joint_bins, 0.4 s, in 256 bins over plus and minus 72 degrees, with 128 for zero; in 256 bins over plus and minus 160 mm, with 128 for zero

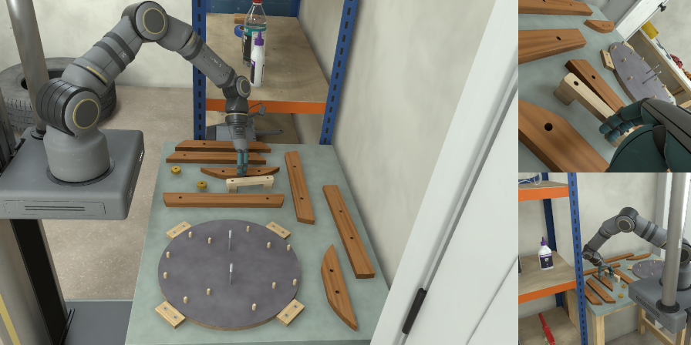R joints -55 53 -24 88 -12 63 131, 444 164 39, 0 0 -100, 5 -100 0, 56, tips 13 5 105, 18 74 106, 3 74 105. Torso joints 573. Base. Camera 379 -878 759, 9 81 -58, 100 -6 7

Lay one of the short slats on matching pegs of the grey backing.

128 130 128 126 128 128 128 178 128 128 128 128 128 128 128 128 128 128 128 128 128
